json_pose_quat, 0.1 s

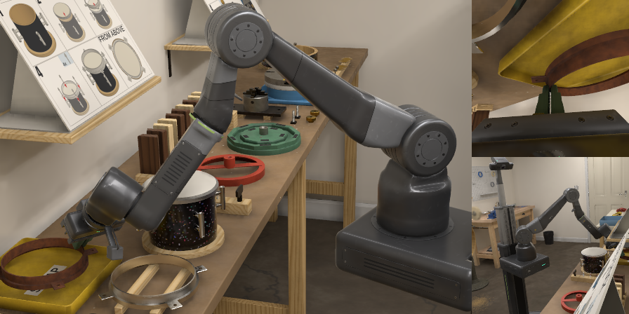R 570 453 900, 70 -13 -71, 23 97 5, 2. Base. Camera -594 1350 1618, 60 -72 -36, -78 -63 -3
{"arm": {"position": [0.570, 0.453, 0.900], "rotation": [0.382, 0.116, 0.916, -0.021], "gripper": 0.002}, "base": [0.000, 0.000, 0.000]}

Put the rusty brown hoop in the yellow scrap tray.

{"arm": {"position": [0.570, 0.453, 0.886], "rotation": [0.384, 0.117, 0.916, -0.017], "gripper": 0.000}}
